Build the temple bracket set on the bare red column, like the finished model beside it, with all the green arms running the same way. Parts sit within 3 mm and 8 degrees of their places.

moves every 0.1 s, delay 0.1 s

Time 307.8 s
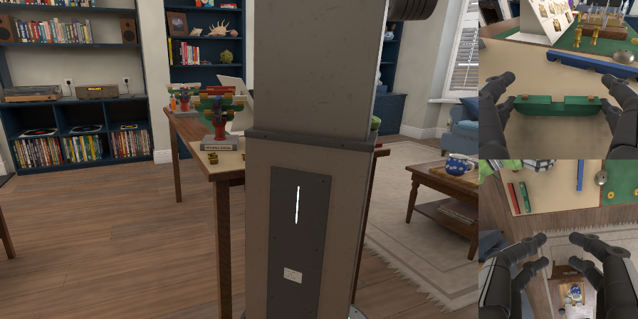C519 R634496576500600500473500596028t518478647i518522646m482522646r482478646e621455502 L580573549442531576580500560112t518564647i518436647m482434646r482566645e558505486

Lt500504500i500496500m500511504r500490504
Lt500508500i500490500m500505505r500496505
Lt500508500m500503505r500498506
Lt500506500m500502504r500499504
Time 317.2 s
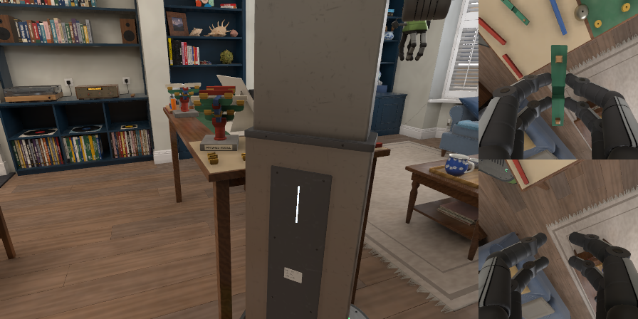C519 R677496562500600500504500600028t518478647i518522646m482522646r482478646e642455495 L625498581500600500518500598013t518514646i518485646m482486646r482515646e572452526

hold
hold
L498499498
hold
L498499498
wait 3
B497500506
B491499516
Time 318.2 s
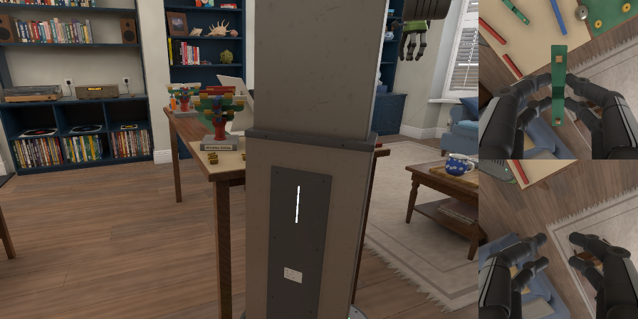C519 R676496562500600500503500600028t518478647i518522646m482522646r482478646e642455495 L625498581500600500517500598013t518514646i518485646m482486646r482515646e571452526

L497499498 B484498527
B478497537
B472496547
B467494556
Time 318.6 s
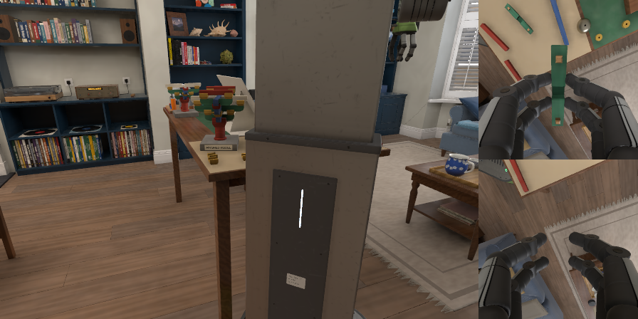C519 R662496566500600500494500600028t518478647i518522646m482522646r482478646e632455495 L609498580500600500508500600013t518514646i518485646m482486646r482515646e558452518

B463493563
B460493569
B457493574
B456492577
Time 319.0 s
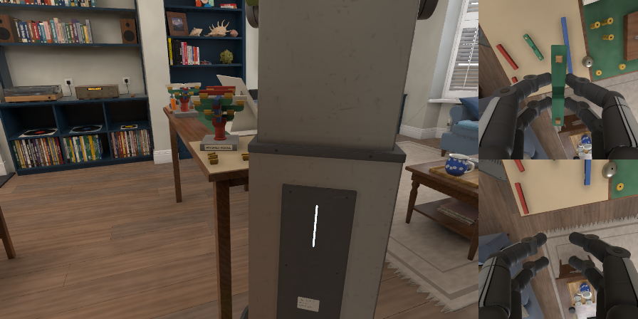C519 R630496567500600500475500597028t518478647i518522646m482522646r482478646e614455493 L575498570500600500489500599013t518514646i518485646m482486646r482515646e537452500

B455491580
B455491579
B456492577
B458492573
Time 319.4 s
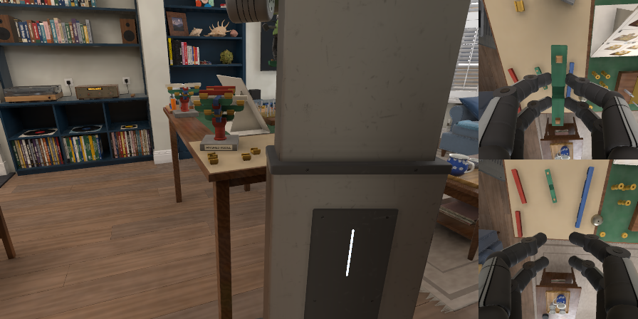C519 R591496562500600500453500588028t518478647i518522646m482522646r482478646e594455486 L537498552500600500465500594013t518514646i518485646m482486646r482515646e517452474

B460493569
B464494562
B469495554
B474496545
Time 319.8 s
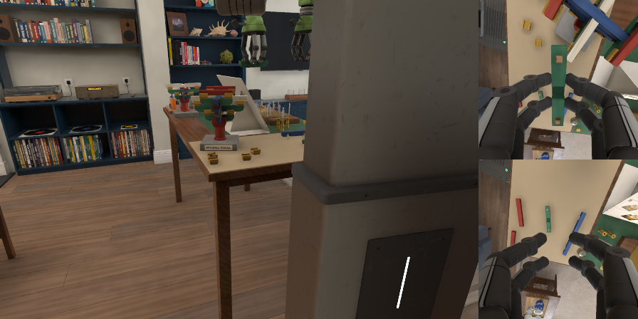C519 R561496549500600500436500577028t518478647i518522646m482522646r482478646e579455477 L510498529500600501447499585013t518514646i518485646m482486646r482515646e506452451

B480497536
B486498525
B492499514
B498501503
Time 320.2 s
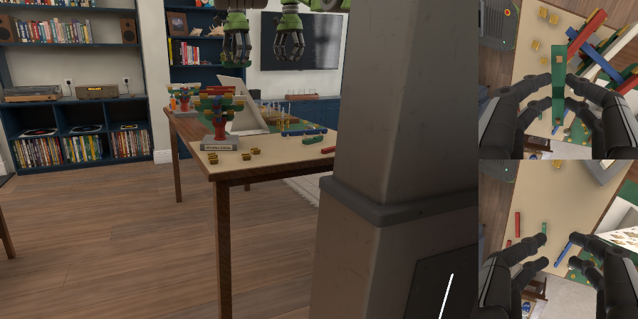C519 R548496542500600500429500571028t518478647i518522646m482522646r482478646e574455472 L499498517500600501440499580013t518514646i518485646m482486646r482515646e503452442

B501504496
B501508492
B501512488
B501517484
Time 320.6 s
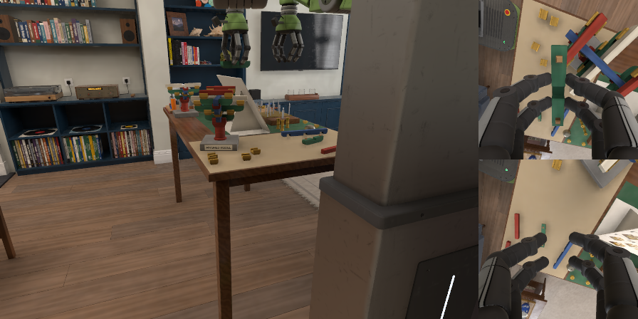C519 R548497542500600500430500571028t518478647i518522646m482522646r482478646e573455471 L499498518500600500440500580013t518514646i518485646m482486646r482515646e501452441

B502522480
B502526476
B503530472
B503533468
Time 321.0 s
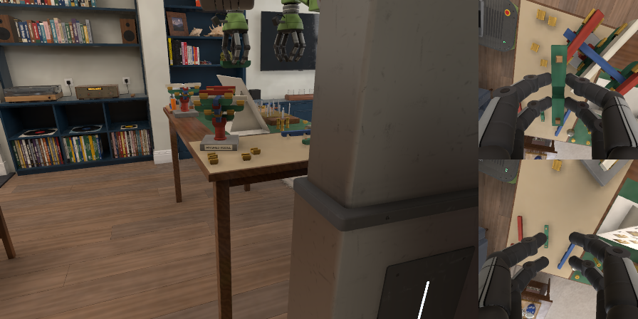C519 R550496539500600500434500576028t518478647i518522646m482522646r482478646e569455467 L499498518500600501446499584013t518514646i518485646m482486646r482515646e496452442

B504537464
B505541460
B505545457
B506549454
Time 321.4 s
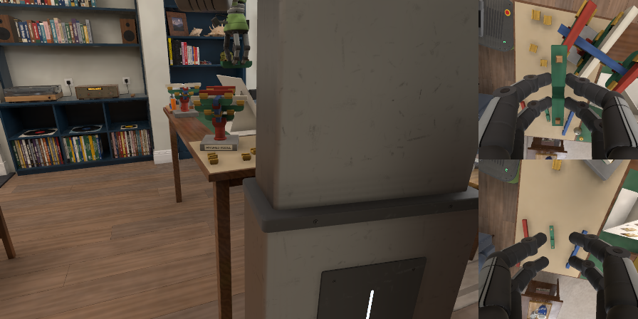C519 R553496536500600500443500582028t518478647i518522646m482522646r482478646e564455461 L500498520500600500456499590013t518514646i518485646m482486646r482515646e488452445

B506551452
B506554449
B507557446
B508560443
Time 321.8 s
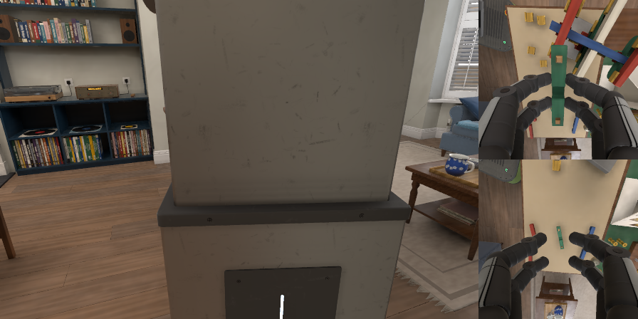C519 R555496530500600500456500590028t518478647i518522646m482522646r482478646e555455455 L501498522500600500469499595013t518514646i518485646m482486646r482515646e478452451

B508561442
B508563440
B509565438
B509567436
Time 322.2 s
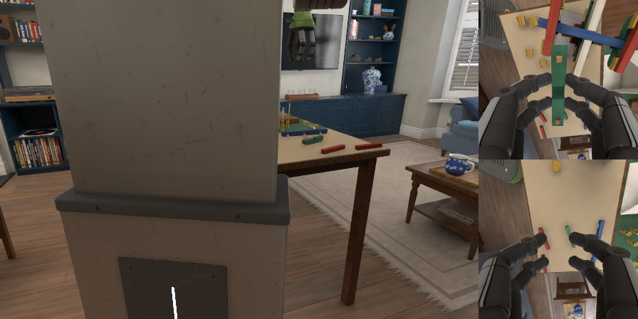C519 R558496523500600500473500596028t518478647i518522646m482522646r482478646e544455449 L503498526500600501487499599013t518514646i518485646m482486646r482515646e467452459

B509568435
B509569435
B510569434
B510570433
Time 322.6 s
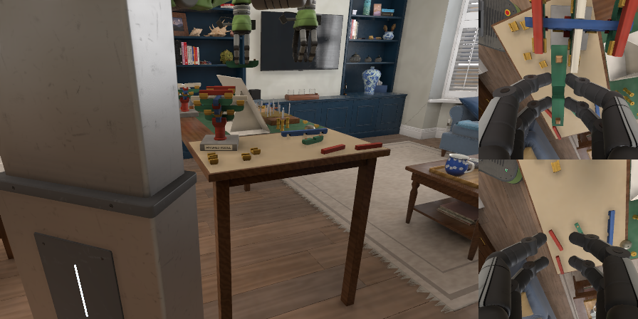C519 R559496515500600500492500600028t518478647i518522646m482522646r482478646e530455445 L505498528500600501507499600013t518514646i518485646m482486646r482515646e457452470

B510570433
B509569435
B509568435
B509568435
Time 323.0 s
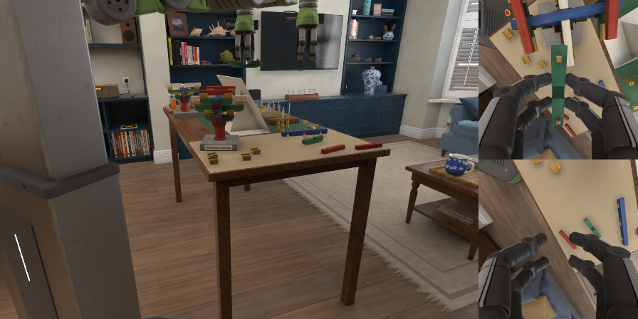C519 R558496507500600500513500599028t518478647i518522646m482522646r482478646e517455444 L508498531500600500526500596013t518514646i518485646m482486646r482515646e450452483

B509567435
B509566437
B508564439
B508562441
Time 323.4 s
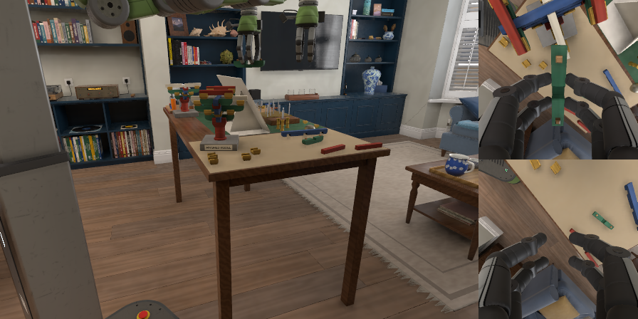C519 R556496499500600500531500595028t518478647i518522646m482522646r482478646e503455446 L512498532500600501545499590013t518514646i518485646m482486646r482515646e445452497

B508560443
B507558445
B507555448
B506552451
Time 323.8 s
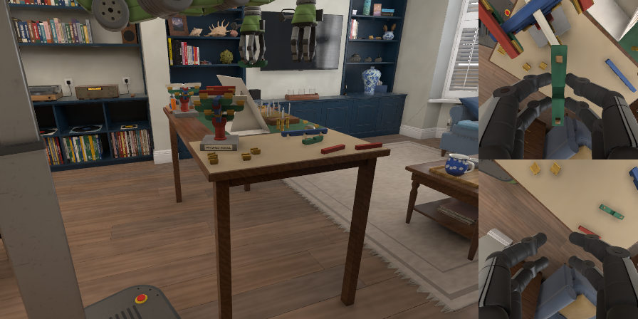C519 R553496493500600500547500588028t518478647i518522646m482522646r482478646e492455449 L515498533500600500559500581013t518514646i518485646m482486646r482515646e443452509

B506548454
B505545456
B505542460
B504539464
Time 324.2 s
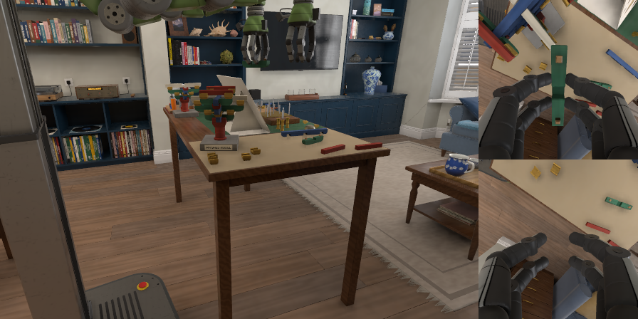C519 R550496489500600500559500581028t518478647i518522646m482522646r482478646e484455453 L518498533500600500570500572013t518514646i518485646m482486646r482515646e444452519

B504535467
B503530471
B502526475
B502522479
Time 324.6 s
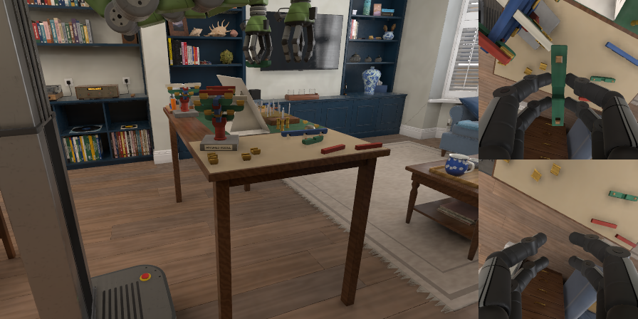C519 R548496486500600500566500575028t518478647i518522646m482522646r482478646e479455456 L520498534500600500576500565013t518514646i518485646m482486646r482515646e444452526

B502518483
B501513487
B501509492
B500505496
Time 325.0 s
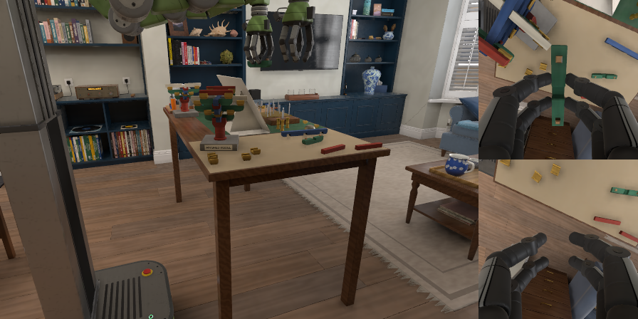C519 R546496484500600500570500572028t518478647i518522646m482522646r482478646e476455458 L521498533500600500579500561013t518514646i518485646m482486646r482515646e445452529

hold
hold
hold
hold
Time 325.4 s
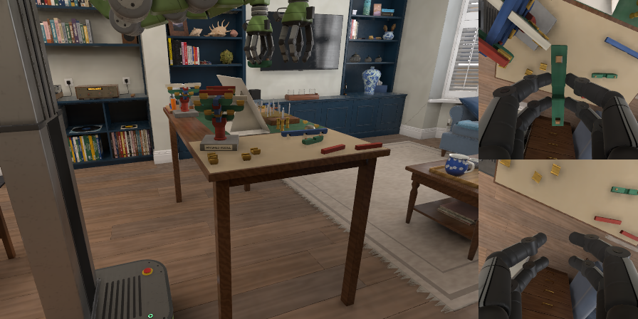C519 R546496484500600500570500571028t518478647i518522646m482522646r482478646e476455458 L521498533500600500579499561013t518514646i518485646m482486646r482515646e445452529

hold
hold
hold
B504503504
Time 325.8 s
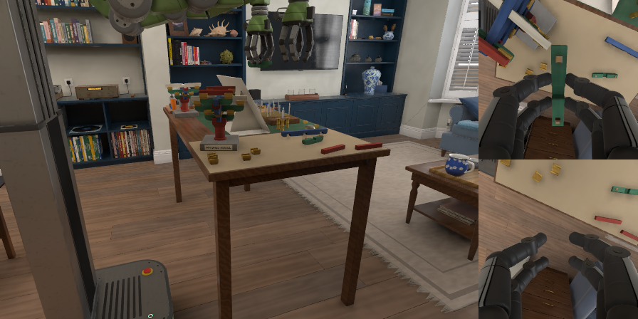C519 R546496484500600500570500571028t518478647i518522646m482522646r482478646e476455458 L521498533500600500579500561013t518514646i518485646m482486646r482515646e445452529

B509507509
B515511516
B521516522
B527520528
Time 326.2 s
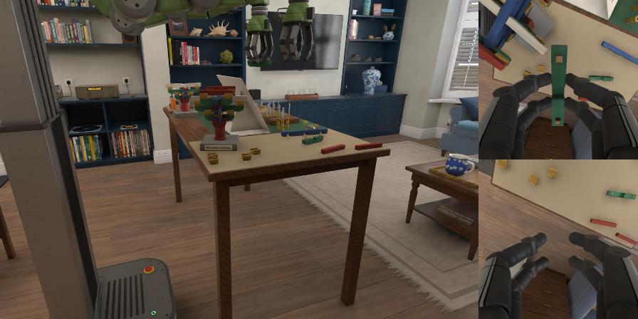C519 R548496494500600500568499574028t518478647i518522646m482522646r482478646e481455469 L521497542501600501577499563013t518514646i518485646m482486646r482515646e446452538

B532524532
B536528537
B539531541
B542533544
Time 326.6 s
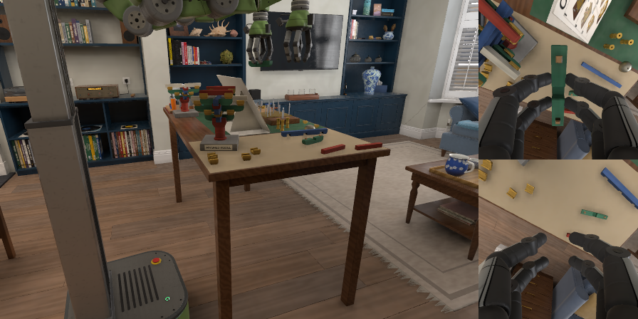C519 R555496528500600500560500580028t518478647i518522646m482522646r482478646e490455498 L523498573500600500570500571013t518514646i518485646m482486646r482515646e448452563

B544535546
B546537549
B546537550
B546537550
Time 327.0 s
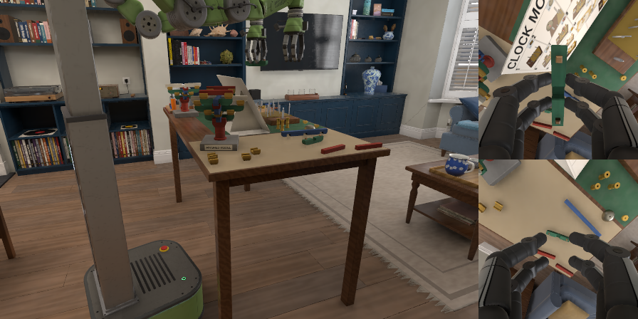C519 R557496575500600500548500588028t518478647i518522646m482522646r482478646e498455536 L519498615500600501559499580013t518514646i518485646m482486646r482515646e447452594

B546536548
B545535547
B543534545
B540532542
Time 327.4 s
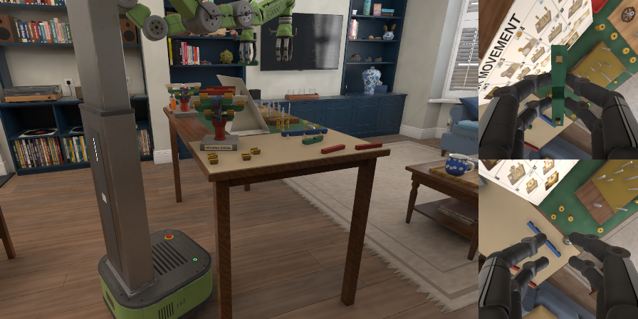C519 R553496623500600500534500594028t518478647i518522646m482522646r482478646e499455575 L510498657500600500547500588013t518514646i518485646m482486646r482515646e441452625

B536528538
B532525534
B527521528
B522516522
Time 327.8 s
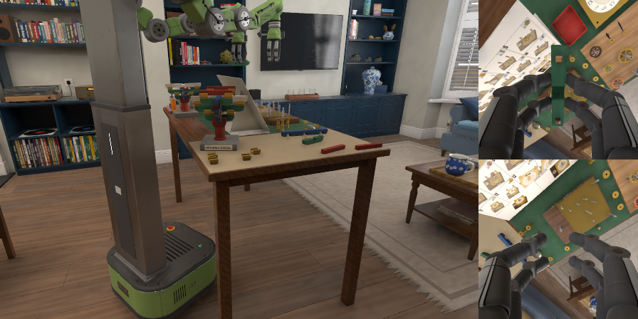C519 R544496660500600500524500597028t518478647i518522646m482522646r482478646e497455603 L498498688500600500537500593013t518514646i518485646m482486646r482515646e433452647

B516512517
B510508511
hold
hold
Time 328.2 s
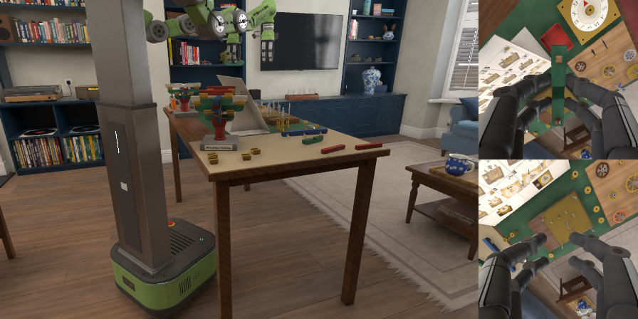C519 R540496673500600500519500598028t518478647i518522646m482522646r482478646e496455612 L492498700500600500533500594013t518514646i518485646m482486646r482515646e430453654

hold
hold
hold
hold
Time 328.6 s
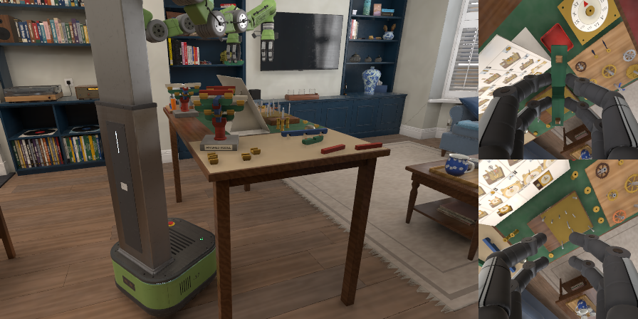C519 R540496672500600500520500598028t518478647i518522646m482522646r482478646e496455612 L492498698500600501533499594013t518514646i518485646m482486646r482515646e431452654

hold
hold
hold
hold
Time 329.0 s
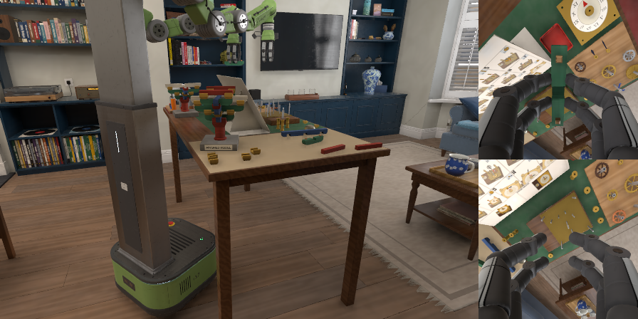C519 R540496673500600500519500598028t518478647i518522646m482522646r482478646e496455612 L492498700500600500533500594013t518514646i518485646m482486646r482515646e431452654

L487502503500498500500
L475506509500495500500t500490496i500513495r500488496
L461510516500492500500
L452512520500490500500
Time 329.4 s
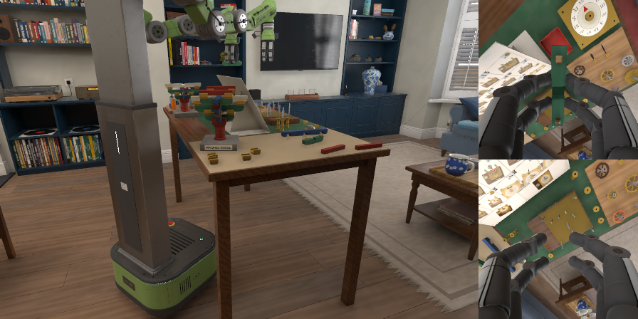C519 R540496672500600500519500598028t518478647i518522646m482522646r482478646e496455612 L486500702500600501528499596013t518514646i518485646m482486646r482515646e425456655

L446514522499488500500
L445514522499488501500
L445514522500488501500
L446514522500488501500
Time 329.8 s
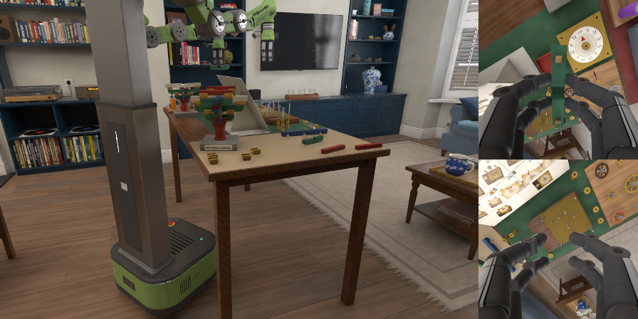C519 R540496673500600500519500598028t518478647i518522646m482522646r482478646e496455612 L464506713500600500511500599013t518514646i518485646m482486646r482515646e412464657

L446514522500488501500
L446514522500488501500
L446515522500488501500
L446516522500488500500
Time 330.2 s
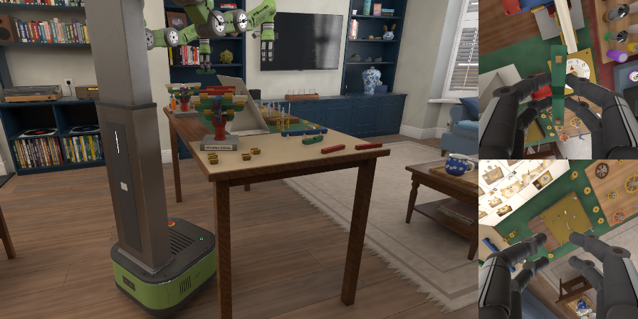C519 R540496672500600500519500598028t518478647i518522646m482522646r482478646e496455612 L441512724500600500493500600013t518514646i518485646m482486646r482515646e401469660

L447517521500488500500
L448518519500489501500
L454517516501490501500
L462515513501492500500
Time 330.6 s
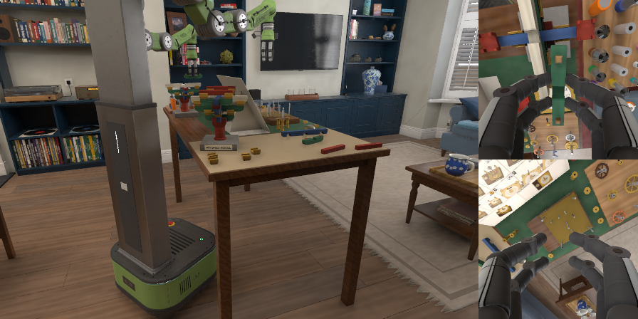C519 R540496673500600500519500598028t518478647i518522646m482522646r482478646e496455612 L418521735500600499476501597013t518514646i518485646m482486646r482515646e391474664

L472511509501494500500
L481507506500496501500e494500506
L491503502500498501500m500513495r500487495e498498504
Le500499503
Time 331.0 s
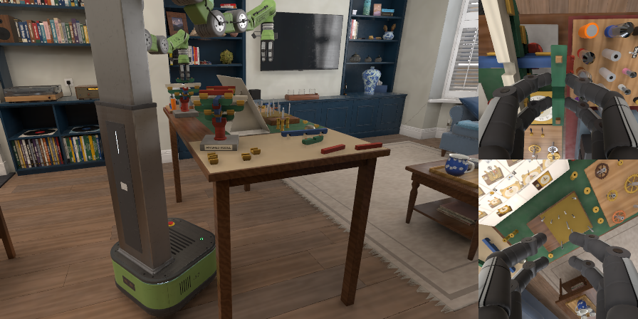C519 R540496673500600500519500598028t518478647i518522646m482522646r482478646e496455612 L408525740500600499468501595013t518514646i518485646m482486646r482515646e388475666

hold
hold
hold
hold
